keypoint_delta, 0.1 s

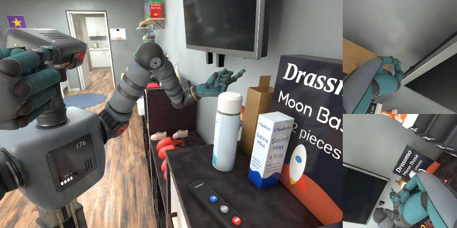R -155 23 259, 25 -14 96, 96 13 -24, 0, tips 21 44 80, 17 47 124, 6 44 74, -10 40 66, -22 39 59. L 192 112 682, 33 -88 -33, -94 -35 1, 0, tips 33 -78 94, 29 -110 121, 5 -41 64, -10 -37 58, -22 -37 54. Camera 392, 0 39 92, 100 1 0

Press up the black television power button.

R500500500499500500499500500t500500500i500500500m500500500r500500501l500500500 L499499500501501500501501500t500500501i500499500m500500501r500500500l500500500
